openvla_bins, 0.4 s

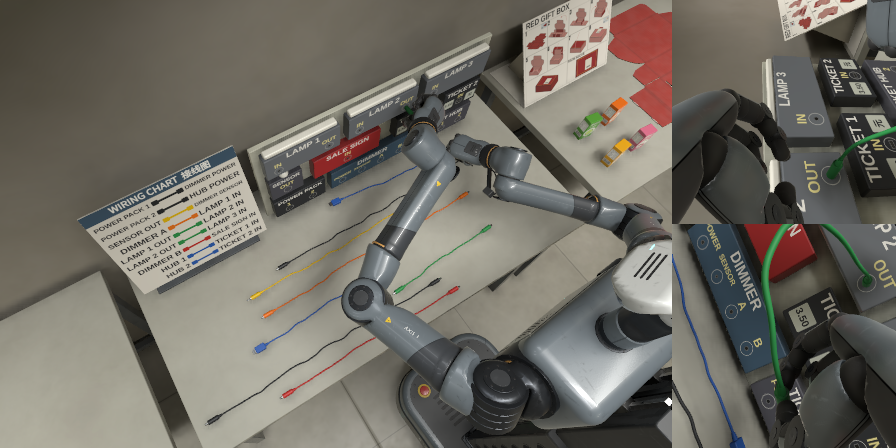R 336 -198 1358, -6 -3 100, -86 -51 -7, 0, tips 16 35 107, 25 56 110, 6 45 63, -14 42 57. L 200 -283 1190, -38 -33 87, -76 65 -8, 9, tips 17 -29 107, 25 -64 109, 6 -44 75, -13 -40 67. Base. Camera 1279, 0 -43 -90

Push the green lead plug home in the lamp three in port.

134 105 101 159 111 83 0 128 128 128 128 128 128 128 128 128 128 128 128 128 128 128 128 128 128 24 128 128 128 128 128 128 128 128 128 128 128 128 128 128 128
